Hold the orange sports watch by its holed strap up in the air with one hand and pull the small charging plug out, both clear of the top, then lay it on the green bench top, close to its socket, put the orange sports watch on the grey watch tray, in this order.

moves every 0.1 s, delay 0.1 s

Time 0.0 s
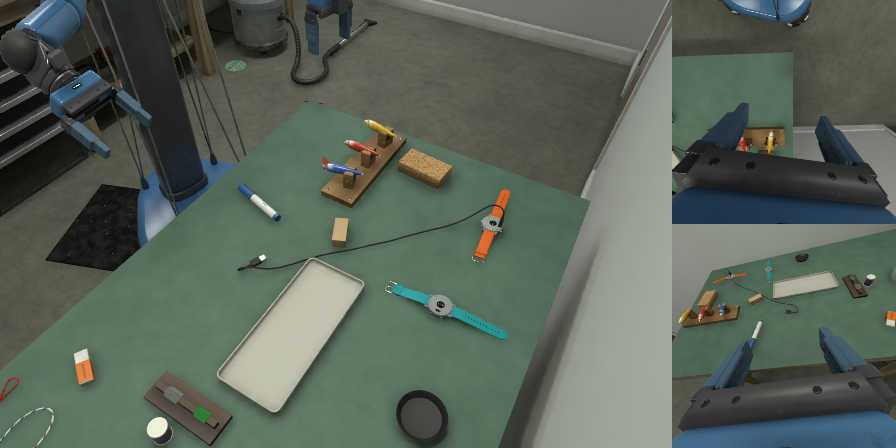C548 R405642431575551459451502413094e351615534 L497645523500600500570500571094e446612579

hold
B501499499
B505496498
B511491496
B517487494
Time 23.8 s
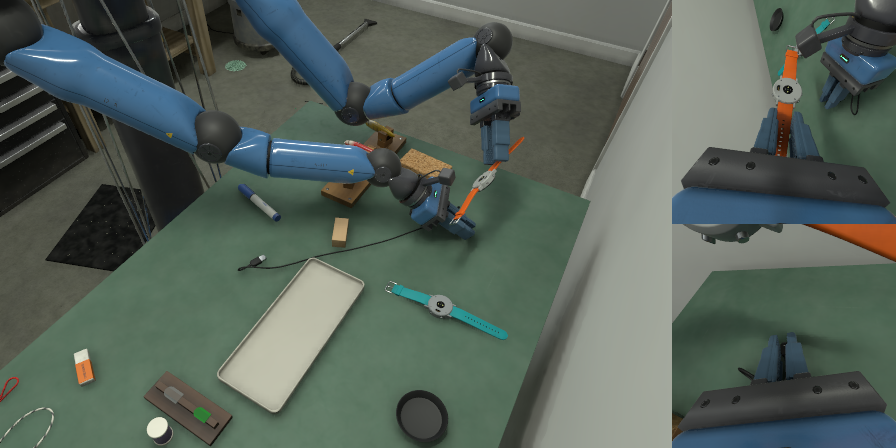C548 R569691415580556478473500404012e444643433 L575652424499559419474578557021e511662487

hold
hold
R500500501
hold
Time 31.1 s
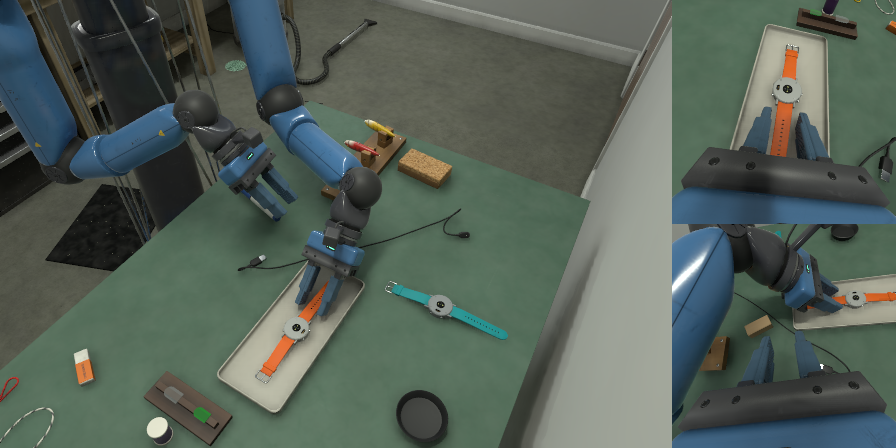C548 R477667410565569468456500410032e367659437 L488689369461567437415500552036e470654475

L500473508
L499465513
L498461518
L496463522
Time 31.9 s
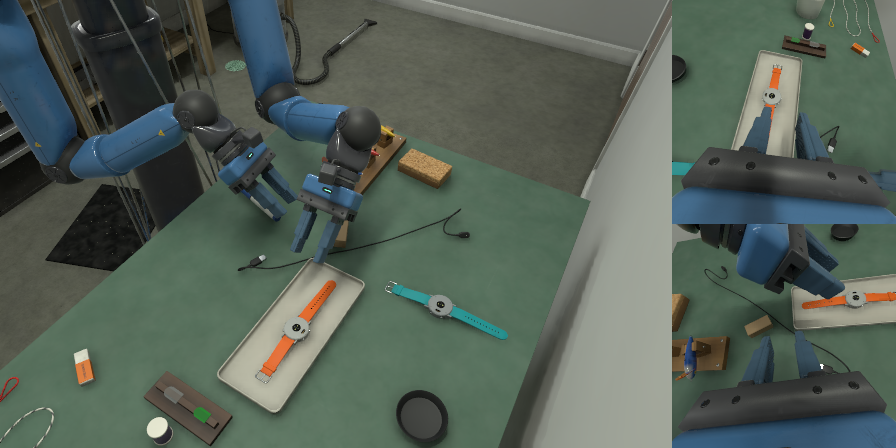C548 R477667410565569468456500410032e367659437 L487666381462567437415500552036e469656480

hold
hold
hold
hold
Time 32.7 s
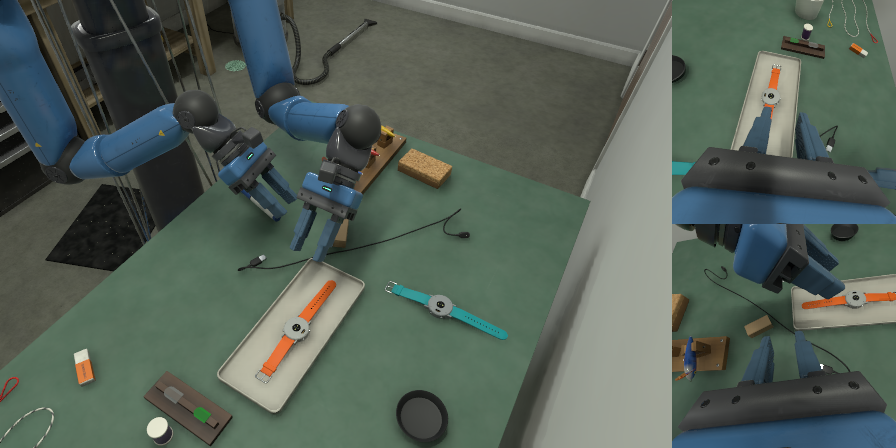C548 R477667410565569468456500410032e367659437 L487666381461567437415500552036e469656480

done
